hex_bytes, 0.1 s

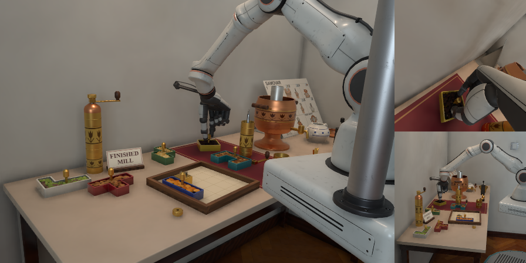R 62 343 1302, 0 100 0, 46 0 89, 19, tips 21 38 177, 22 95 179, 9 62 106, -14 57 94, -30 56 85. Camera 407, 1 25 97, 100 -4 0

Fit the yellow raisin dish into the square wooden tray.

802801804800800800E938018128008017E3801800800800800800800800800800
